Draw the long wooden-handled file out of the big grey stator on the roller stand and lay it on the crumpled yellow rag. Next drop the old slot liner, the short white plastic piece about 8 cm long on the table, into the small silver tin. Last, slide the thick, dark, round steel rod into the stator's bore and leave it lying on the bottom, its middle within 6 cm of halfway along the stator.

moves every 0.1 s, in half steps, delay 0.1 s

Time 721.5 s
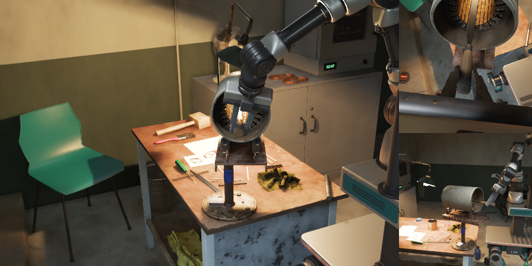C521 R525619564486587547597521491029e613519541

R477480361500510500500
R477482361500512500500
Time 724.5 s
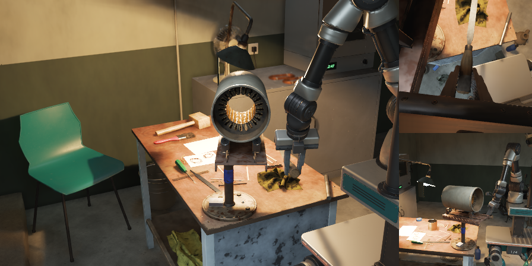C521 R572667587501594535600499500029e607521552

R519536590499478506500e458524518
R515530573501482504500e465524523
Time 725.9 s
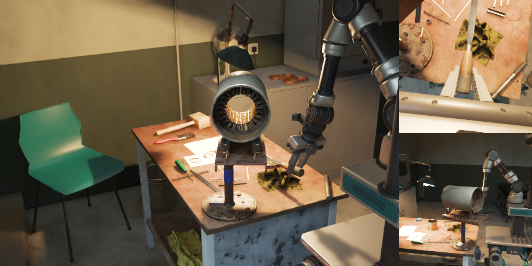C521 R581689629476592532589507545029e618538602

R540558550505472509500e683604611
R537558539505476509500e673610586
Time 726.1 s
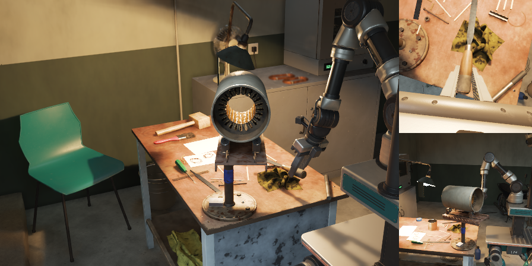C521 R584693634471591531584508553029e630545613

R529560526e637606564
R521562516504490505500e599600549
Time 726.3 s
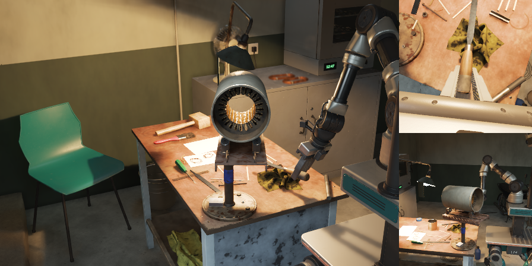C521 R587698637467590530580510560029e645553621

R512558508e563588536
R505552503e540574527
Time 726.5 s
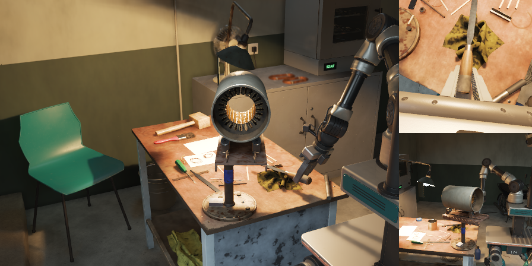C521 R589703639465589529577510562029e654562626

R501540502e524556519
R500528500e513538513
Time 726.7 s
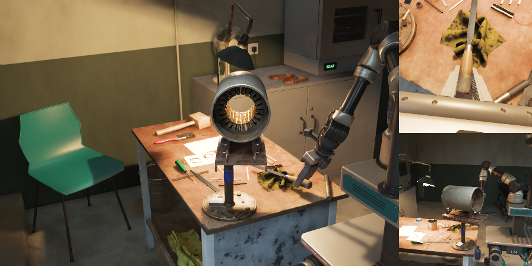C521 R590708640464589529577510563029e658568628

R502516499e508522506
R502508499e505512503
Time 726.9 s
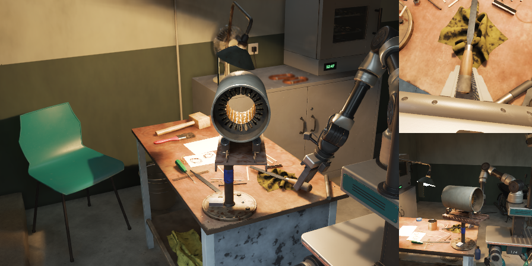C521 R590711640464589529577510563029e659572629

Re506506501
hold
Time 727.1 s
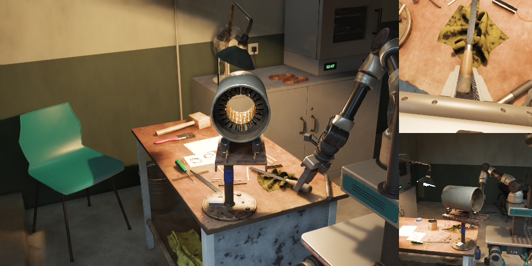C521 R590712640464589529577510563029e659573630

hold
hold
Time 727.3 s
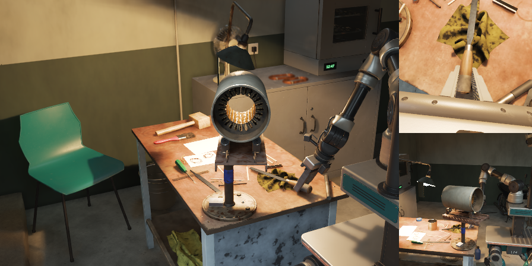C521 R590712639464589529577510563029e659573630

R500500500500500500519
hold
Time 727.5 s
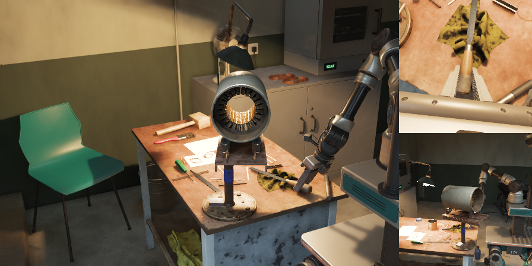C521 R590712639464589529577510563031e659573630

hold
R500500500
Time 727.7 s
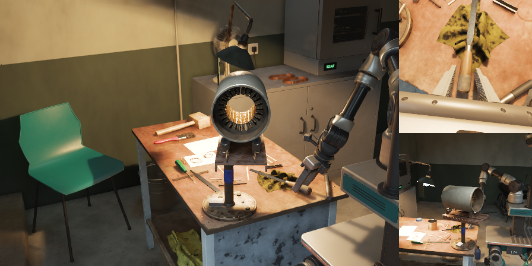C521 R590712639464589529577510563048e659573630

R500494500
R498484501e506486495
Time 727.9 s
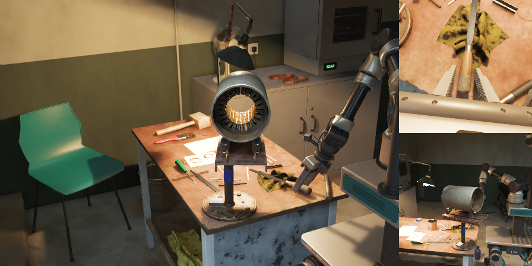C521 R590712639464589529577510563048e659573630

R499466508496502498500e509466485
R498446523492506496500e503442475
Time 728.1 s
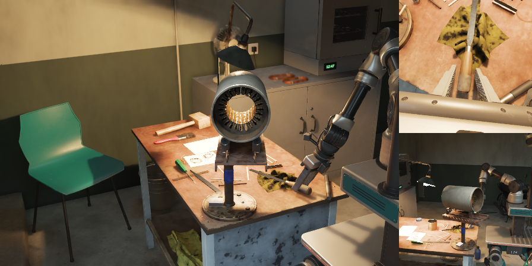C521 R590710640464589529577510563048e659572629

R495430545488514494507e473410463
R489422568484520493500e418386450
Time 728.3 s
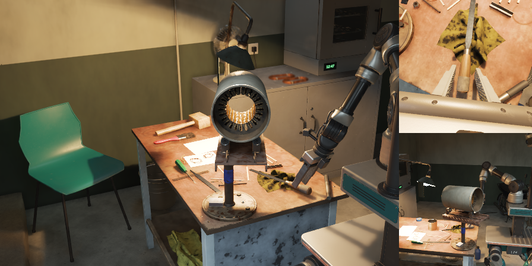C521 R590706641466590528578511562048e660569628

R481428590485526494523e376388446
R474446601491528495500e356414450
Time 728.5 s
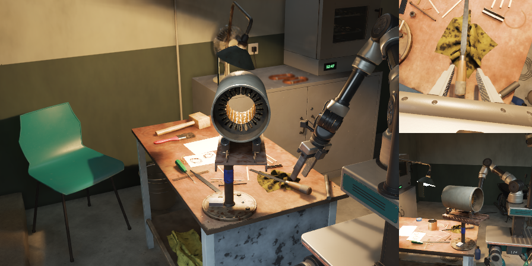C521 R590700647469592525582512556065e656560625

R471464604493528495500e344446454
R470480609499528496520e325476456
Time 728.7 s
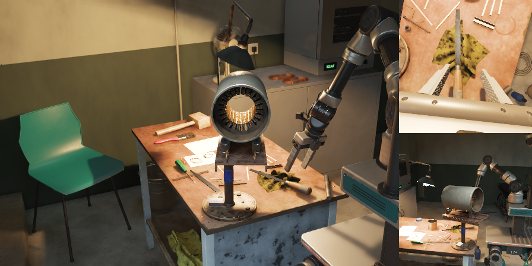C521 R588696655473593525586512549078e645552620

R463494623505530493500e306506454
R456504633512532493506e293538452
